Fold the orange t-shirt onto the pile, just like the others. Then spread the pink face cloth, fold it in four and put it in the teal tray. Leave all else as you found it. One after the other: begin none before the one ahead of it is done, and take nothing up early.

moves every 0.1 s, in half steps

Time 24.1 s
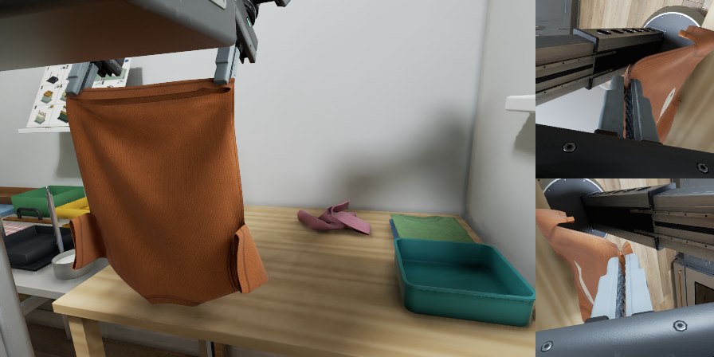C514 R487492369484583447476444420004e560420394 L419492390484582446523557579004e370419443

hold
hold
hold
hold
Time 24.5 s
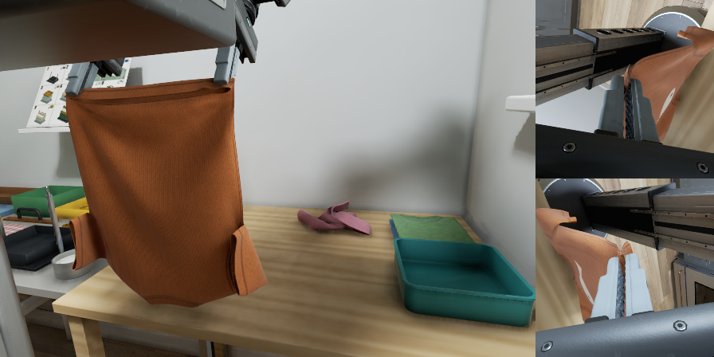C514 R487492369484583447476444420004e560420394 L419492390484582446523557579004e370419443

hold
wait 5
R503508507 L503508507503500500500
R506518516501500498500 L504516515
R507522522504500498500 L506520519503500500500
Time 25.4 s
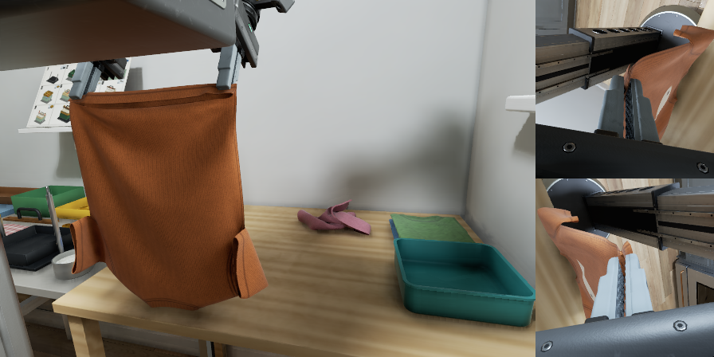C514 R488494371484584448476445420004e560421395 L420494392484583447523555580004e371419443

R507522522 L507522522504500498500
R507522522503498500500 L507524522506500499500
R507524522504498498500 L508524523506500499500
R507526525507500497500 L508526523506500499500e510502503
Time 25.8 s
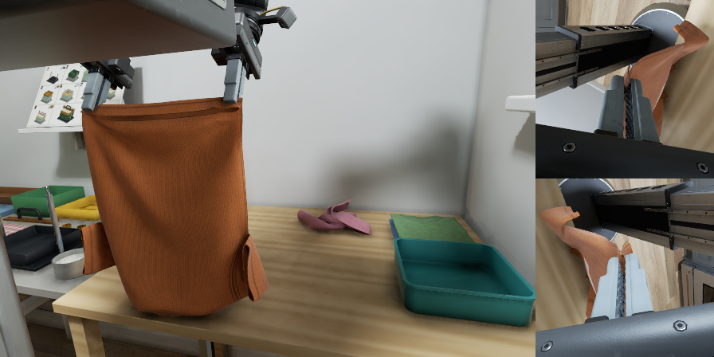C514 R489499377486585450476448418004e558423396 L421499397485585450524552582004e373422444

R508526527 L507526525507500497500e510494500
R509528526506500499500 L508526527507500497500e510490500
R509530529506500499500 L509530529507500497500e512498501
R509530529504500498500 L509532529506500499500e512508504
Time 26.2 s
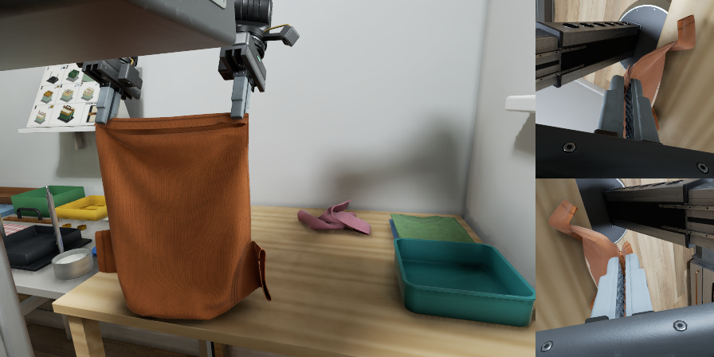C514 R491506383486587453475451417004e558426397 L423506403486588454525548584004e375421444

R510530531507500497500 L508530530506500499500
R510532531507500497500 L508530533507500497500
R510532531506500499500 L508532533507500497500
R508532533506500499500 L511532533506500499500
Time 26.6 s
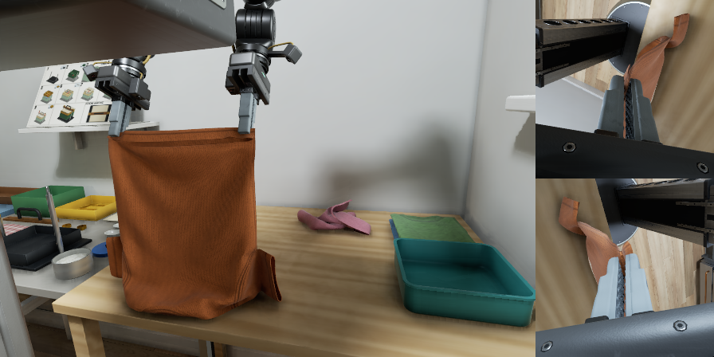C514 R493513390487589456475454415004e556429398 L425513411487590457526544586004e377425445

R510534534507500497500 L511534533506500499500
R512534535507500497500e488506506 L510534534507500497500
R512534535507500497500 L510534534507500497500
R510534534507500497500 L510532534507500497500
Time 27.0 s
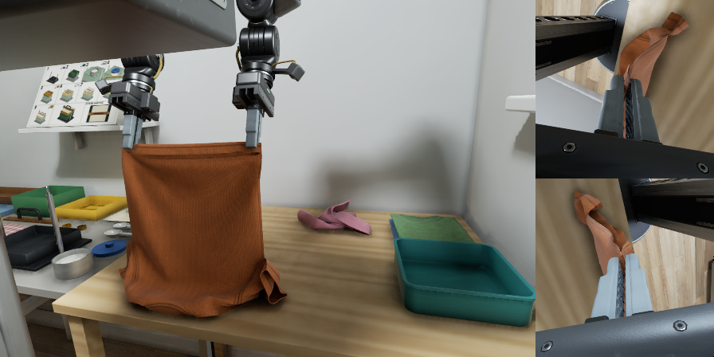C514 R496520398489591460474459413004e554431399 L428520418489591461526541588004e380429446

R510536534507500497500 L509534536507500497500
R510536534507500497500 L511534537507500497500
R511534537506500499500 L512534535506500499500
R512534535507500500500 L512534535507500500500
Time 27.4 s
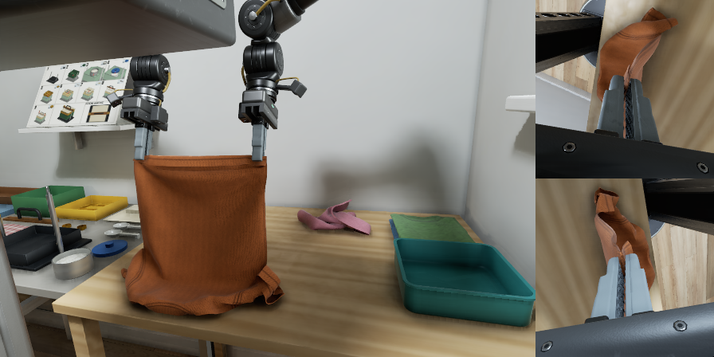C514 R498528406490593464474463411004e552435401 L430528426490593465527537589004e383433446

R510534534508500499500 L510534534508500499500
R510534534507500497500 L510534534507500497500
R510534534507500497500 L510534534507500497500
R508534533507500497500 L510532534507500497500
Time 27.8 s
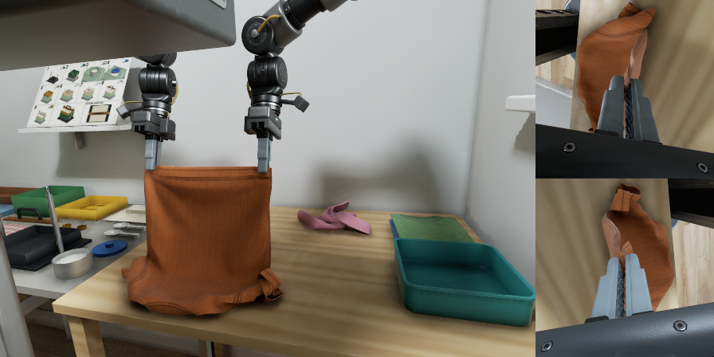C514 R500536413491594469473467409004e549439402 L432536434491595470527532591004e386437447

R510532534506500499500 L510532534507500497500
R511530533506500499500 L510532531506500499500
R511530530507500497500 L509530529506500499500
R509530529507500497500 L509528529506500499500
